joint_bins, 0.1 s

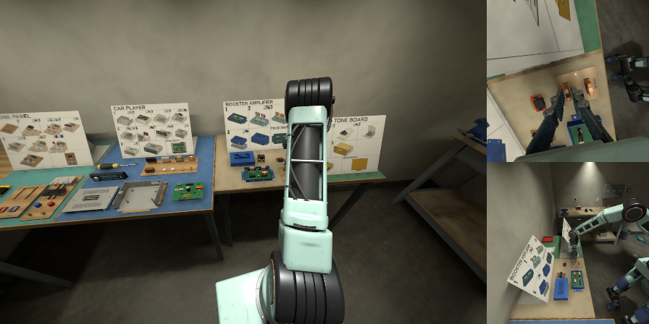R joints 19 48 -14 82 13 52 62, 544 -270 41, 0 1 -100, -99 15 0, 19. Torso joints 376. Base. Head -14 44. Camera 0 115 665, 70 -17 -69, -24 -97 0

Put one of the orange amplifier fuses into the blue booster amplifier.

128 128 128 128 128 128 128 43 128 128 128 128 128 128
